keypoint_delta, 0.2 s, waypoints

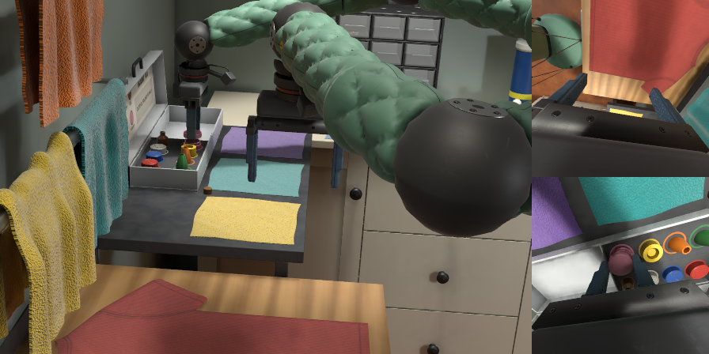R -140 631 1882, 0 100 0, -10 0 -99, 41. L 60 456 1171, 0 100 0, -99 0 10, 110. Base. Camera 708, 2 37 93, 100 -4 0

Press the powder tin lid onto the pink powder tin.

R500503498498500492500501509 L499500499 B500500500
